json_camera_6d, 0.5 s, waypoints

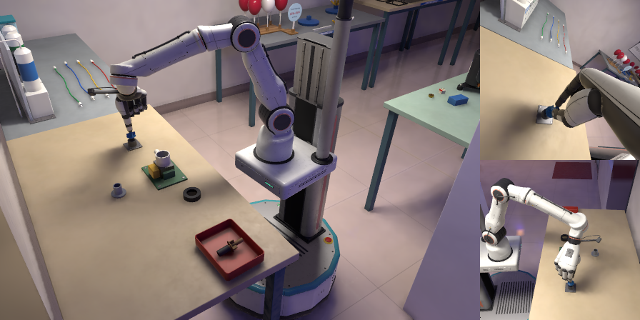R -427 -135 1528, -1 82 57, -22 -56 80, 0, tips 21 52 176, 23 80 178, 9 61 100, -14 57 89, -30 56 80. Base. Camera 866, 1 -82 -57
{"arm": {"position": [-0.427, -0.135, 1.528], "rotation": [-0.975, 0.120, -0.185, -0.221, -0.560, 0.799], "gripper": 0.000, "thumb": [0.021, 0.052, 0.176], "index": [0.023, 0.080, 0.178], "middle": [0.009, 0.061, 0.100], "ring": [-0.014, 0.057, 0.089], "little": [-0.030, 0.056, 0.080]}, "base": [0.000, 0.000, 0.000]}

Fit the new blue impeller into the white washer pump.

{"arm": {"position": [-0.426, -0.153, 1.514], "rotation": [-0.975, 0.120, -0.186, -0.221, -0.560, 0.799], "gripper": 0.000, "thumb": [0.023, 0.070, 0.170], "index": [0.026, 0.060, 0.171], "middle": [0.009, 0.061, 0.093], "ring": [-0.014, 0.058, 0.082], "little": [-0.030, 0.058, 0.075]}, "base": [0.000, 0.000, 0.000]}
